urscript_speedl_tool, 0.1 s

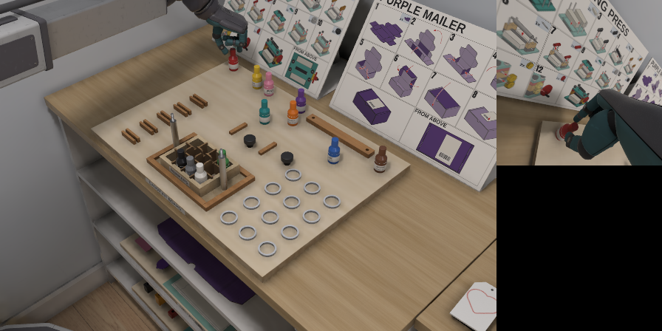R -63 784 1331, 0 100 0, 98 0 21, 4, tips 21 29 123, 21 66 123, 5 29 74, -9 31 82, -18 33 72. Base. Camera 868, -2 67 75, 100 3 0

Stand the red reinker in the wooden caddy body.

speedl(in_tool([0.000, 0.000, 0.000, 0.00, 0.00, 0.00]), a=5)
rq_move(255)
set_thumb([0.000, 0.000, 0.000])
set_index([0.000, 0.000, 0.000])
set_middle([0.000, 0.000, 0.000])
set_ring([0.000, 0.000, 0.000])
set_little([0.000, 0.000, 0.000])
set_base([0.000, 0.000, 0.00])
